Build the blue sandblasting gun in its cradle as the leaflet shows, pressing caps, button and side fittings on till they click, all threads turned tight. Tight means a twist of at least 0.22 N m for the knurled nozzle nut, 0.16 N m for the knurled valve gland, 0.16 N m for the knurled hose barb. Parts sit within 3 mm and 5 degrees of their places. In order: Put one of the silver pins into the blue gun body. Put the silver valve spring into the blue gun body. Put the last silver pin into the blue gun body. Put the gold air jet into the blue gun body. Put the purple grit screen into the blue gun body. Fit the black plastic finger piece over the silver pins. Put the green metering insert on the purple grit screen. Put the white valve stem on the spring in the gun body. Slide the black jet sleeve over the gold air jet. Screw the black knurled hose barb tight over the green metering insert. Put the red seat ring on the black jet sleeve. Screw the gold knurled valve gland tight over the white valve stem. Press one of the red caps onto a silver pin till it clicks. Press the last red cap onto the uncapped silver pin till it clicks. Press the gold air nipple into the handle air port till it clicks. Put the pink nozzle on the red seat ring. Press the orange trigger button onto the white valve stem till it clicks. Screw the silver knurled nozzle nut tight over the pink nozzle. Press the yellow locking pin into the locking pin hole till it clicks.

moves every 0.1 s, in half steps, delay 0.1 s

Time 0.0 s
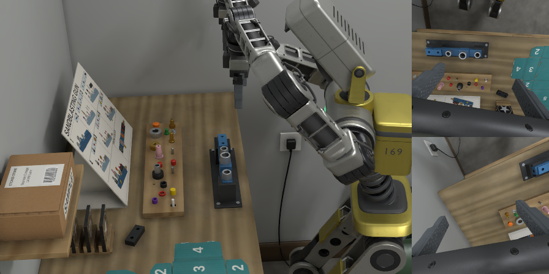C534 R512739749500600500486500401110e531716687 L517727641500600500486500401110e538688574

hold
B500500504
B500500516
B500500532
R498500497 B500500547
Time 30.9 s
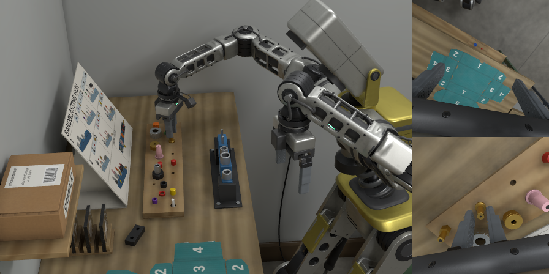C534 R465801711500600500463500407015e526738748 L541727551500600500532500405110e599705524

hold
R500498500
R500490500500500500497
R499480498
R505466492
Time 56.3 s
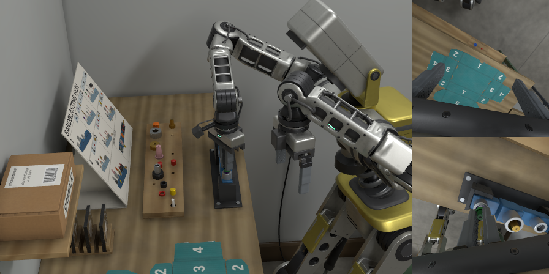C534 R507787643500600500443500582010e507719714 L541727551500600500532500405110e599705524

hold
hold
hold
R500504500
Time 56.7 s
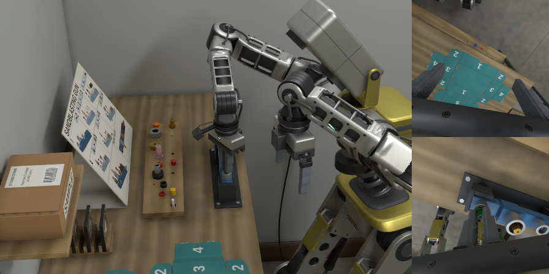C534 R507788643500600500443500582010e507720714 L541727551500600500532500405110e599705524

R500508500500500500507e501496497
R500508500
R500500500
R500490500
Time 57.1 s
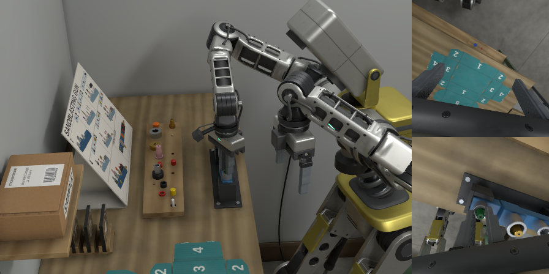C534 R507789643500600500443500582017e507719714 L541727551500600500532500405110e599705524

R500476500
R496460498
R488452496
R470464490
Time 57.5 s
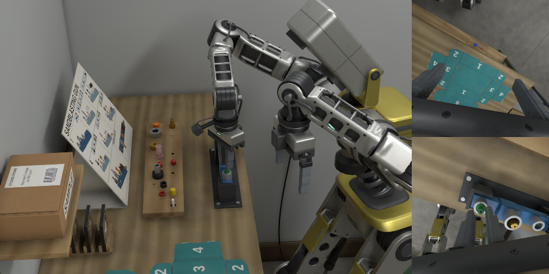C534 R506782643500600500443500582017e508717714 L541727551500600500532500405110e599705524

R450486482
R425520472
R406548465
R398564463e473536443
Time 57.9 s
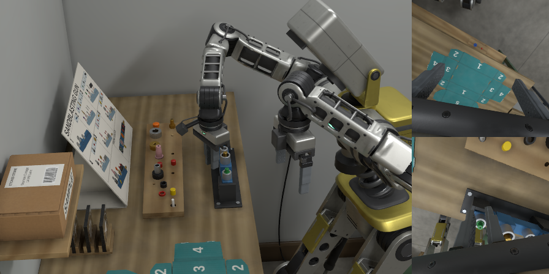C534 R494783638501600500443500582017e507718710 L541727551500600500532500405110e599705524

R398566463e476538440
R410558467
R426550473
R448534481
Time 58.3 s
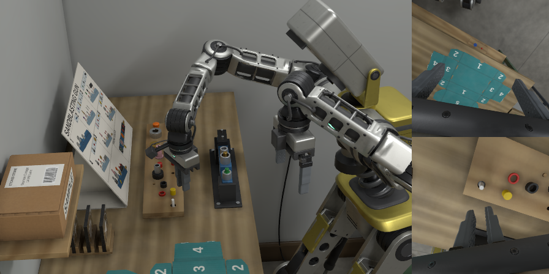C534 R475796631501600500443500582017e501726698 L541727551500600500532500405110e600705524

R469520489
R485510495
hold
hold
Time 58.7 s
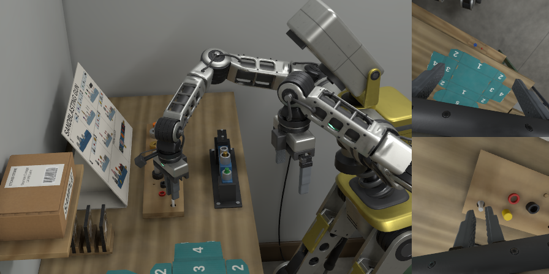C534 R469800629500600500443500582017e500731692 L541727551500600500532500405110e600705524

hold
R500518500
R500534500
R500532500
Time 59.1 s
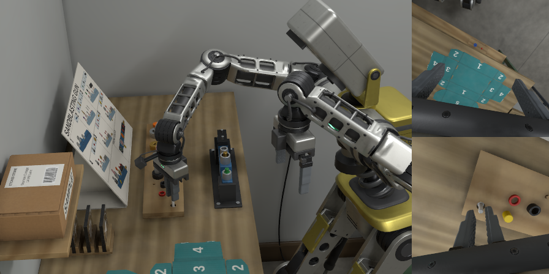C534 R469803629500600500443500582017e500733692 L541727551500600500532500405110e600705524

R498518501
hold
R500502500500500500490
hold
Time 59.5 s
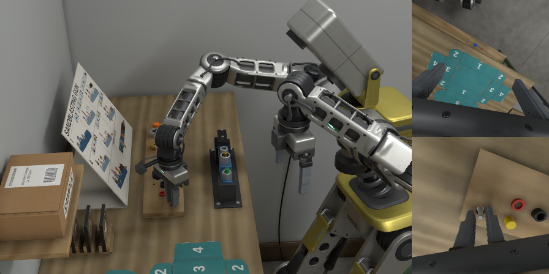C534 R469806629500600500443500582011e500734692 L541727551500600500532500405110e600705524

hold
hold
R500498500
R500492500500500500497
R500480500
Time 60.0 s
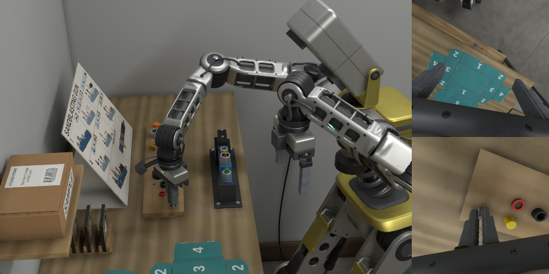C534 R469805629500600500443500582007e500733692 L541727551500600500532500405110e599705524

R500458500
R501440502
R508432509
R516432518
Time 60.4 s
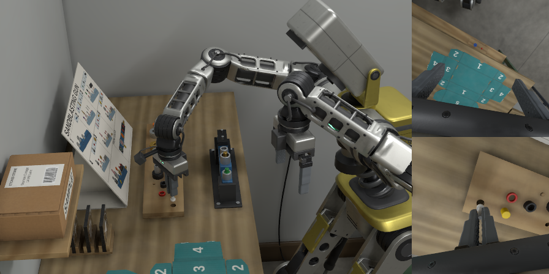C534 R469794630500600500443500582007e501728694 L541727551500600500532500405110e599705524

R529444534
R544458550
R559474571e525474584
R571484585e532482598
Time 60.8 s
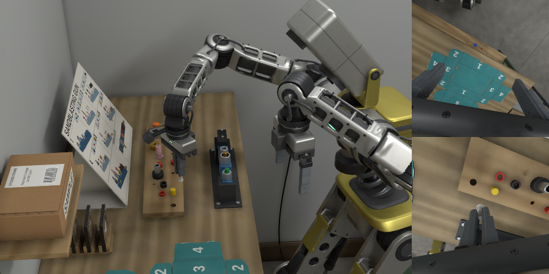C534 R478784640500600500443500582007e504722707 L541727551500600500532500405110e599705524

R576490589e538490601
R575490588
R573492584
R570492584
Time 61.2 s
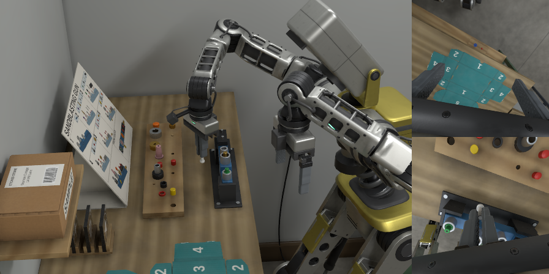C534 R492782656500600499443500582007e511721723 L541727551500600500532500405110e599705524

R563494576
R554494563
R537496543
R519498523
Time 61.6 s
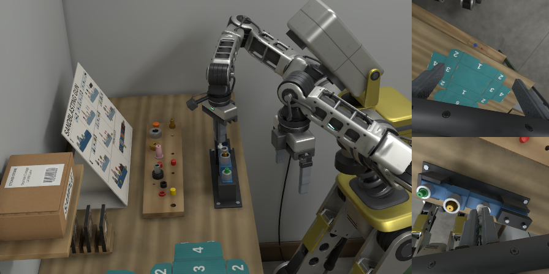C534 R504781671500600499443500582007e521725740 L541727551500600500532500405110e599705524

R508500509
hold
hold
hold
R501506502
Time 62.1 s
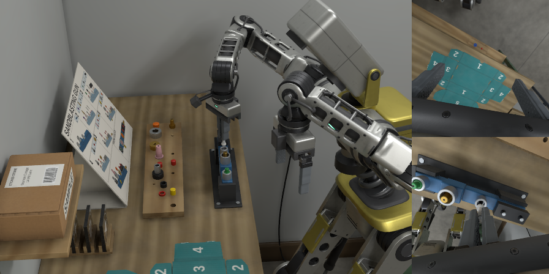C534 R506781673500600500443500582007e523727743 L541727551500600500532500405110e599705524

R501512502
R501516502
R500516500
R500512500
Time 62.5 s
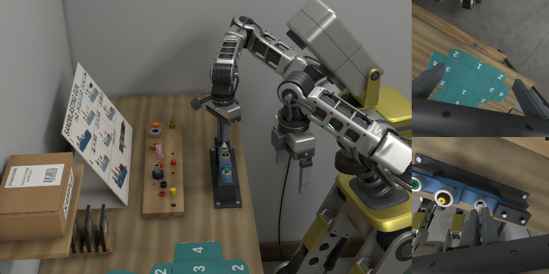C534 R506783673500600500443500582007e523728743 L541727551500600500532500405110e599705524

R500510500
hold
hold
hold
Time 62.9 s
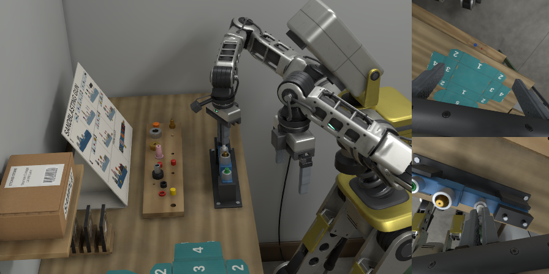C534 R506785673500600500443500582007e523728743 L541727551500600500532500405110e599705524

R500504500
R500508500500500500507
R500508500
hold
hold
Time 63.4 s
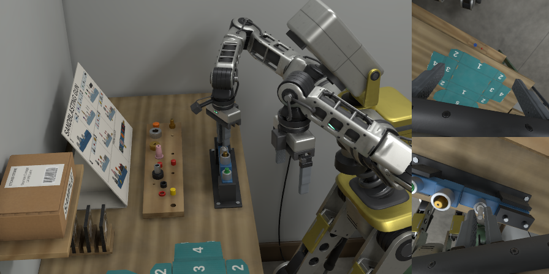C534 R506786673500600500443500582014e523729743 L541727551500600500532500405110e599705524

R500498500
R500488500e504490502
R500476500
R496460498500498500500
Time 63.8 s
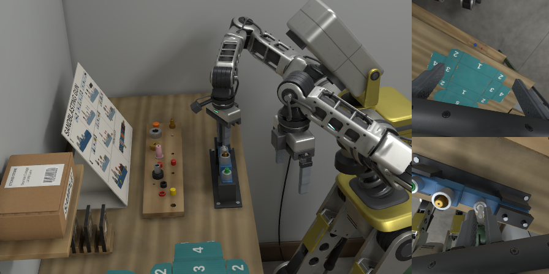C534 R506784673500600500443500582014e523727744 L541727551500600500532500405110e599705524

R490452495500494500500
R473464487500484500500
R453486478500470500514
R432518467500458500500
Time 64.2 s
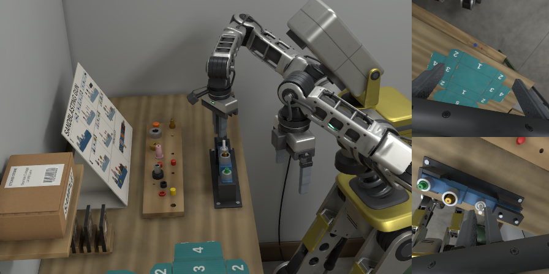C534 R500777671500600500433500575028e521724740 L541727551500600500532500405110e599705524

R415544459500448500500e456498445
R409558458500444500500
R409560458501444502500
R408564456499444503500
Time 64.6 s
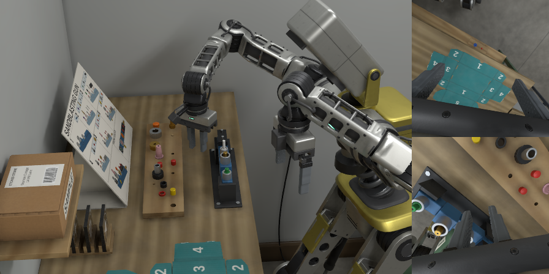C534 R485785663501600500412501548028e514725731 L541727551500600500532500405110e599705524

R407564455498442501500
R415560459498446501500
R429550467499456503500
R450534477499470503500
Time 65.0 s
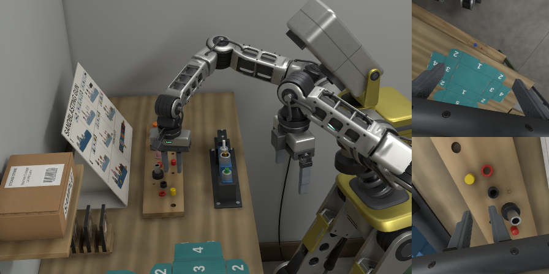C534 R465799653501600500400501507028e503733713 L541727551500600500532500405110e599705524

R470520486501482502500
R486508492
R496502498498498501500
hold
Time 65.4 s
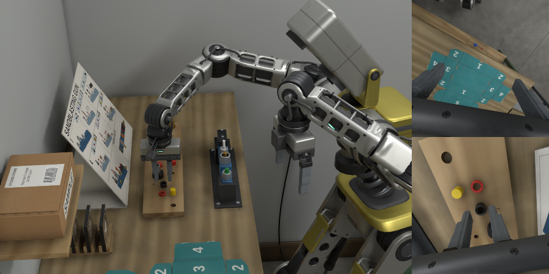C534 R461802651500600500400500499028e502735709 L541727551500600500532500405110e599705524

hold
R498512501
R498524501
R501524502
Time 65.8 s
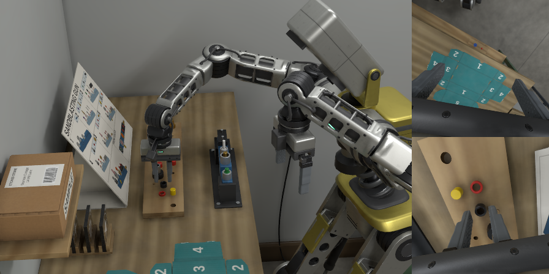C534 R461803651500600499400500499028e502735710 L541727551500600500532500405110e599705524

R501514502
R500506500
R500502500500500500487
hold
